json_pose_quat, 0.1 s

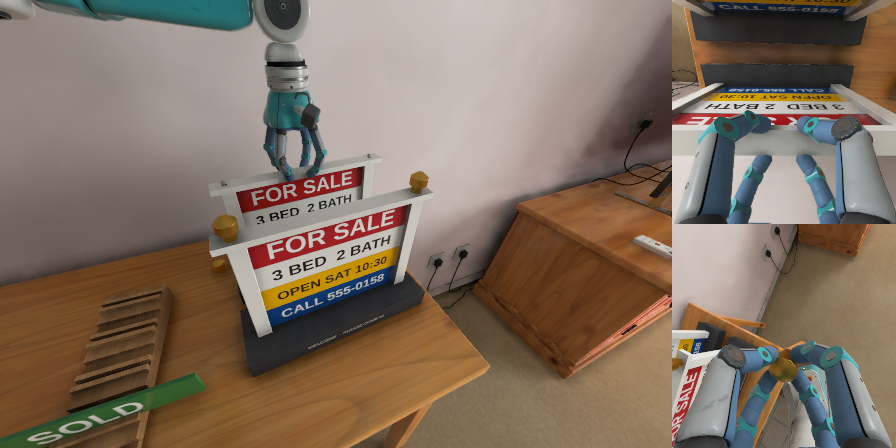R 457 -177 336, 44 11 -89, -81 -38 -44, 21, tips 0 -17 123, 17 0 122, 0 18 123, -17 0 123. L 485 276 243, -1 0 -100, -99 -11 1, 38, tips 0 25 122, 25 0 123, 0 -26 123, -27 0 122. Base. Head 26 37. Camera 154 38 425, 72 35 -60, 44 -90 0
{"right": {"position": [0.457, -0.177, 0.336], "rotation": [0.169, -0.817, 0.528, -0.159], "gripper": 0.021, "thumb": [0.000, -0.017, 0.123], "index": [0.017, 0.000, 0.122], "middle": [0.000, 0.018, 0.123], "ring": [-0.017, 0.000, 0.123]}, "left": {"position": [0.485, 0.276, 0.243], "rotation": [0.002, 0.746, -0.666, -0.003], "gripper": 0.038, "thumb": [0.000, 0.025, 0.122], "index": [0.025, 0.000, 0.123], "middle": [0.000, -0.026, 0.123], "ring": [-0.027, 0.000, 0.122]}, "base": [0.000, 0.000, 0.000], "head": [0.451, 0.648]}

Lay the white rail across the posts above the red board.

{"right": {"gripper": 0.006, "thumb": [-0.001, -0.005, 0.117], "index": [0.002, -0.002, 0.115], "middle": [-0.003, 0.002, 0.114], "ring": [-0.002, -0.002, 0.116]}, "left": {"position": [0.485, 0.276, 0.242], "gripper": 0.043, "thumb": [0.000, 0.028, 0.123], "index": [0.028, 0.000, 0.123], "middle": [0.000, -0.029, 0.123], "ring": [-0.029, 0.000, 0.123]}, "head": [0.450, 0.648]}
